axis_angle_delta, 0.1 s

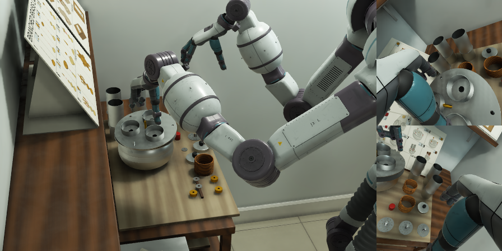R 614 -323 263, 0 0 -100, 100 0 0, 119, tips 21 -14 152, 30 130 154, 6 130 155. L 792 -46 205, 2 2 -100, -75 66 -1, 85, tips 21 14 152, 22 -129 153, 9 -54 93. Base. Camera 452 1608 1174, 10 -85 -52, -99 -12 1

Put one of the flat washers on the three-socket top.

right position: 0.0 0.0 0.0
left position: -0.6 0.4 0.0; rotation: 0.00 0.00 1.00 0.7; gripper: 7.7; thumb: 0.0 -0.7 0.1; index: 0.0 0.6 0.1; middle: 0.0 0.0 0.0
base: 0.0 0.0 0.0
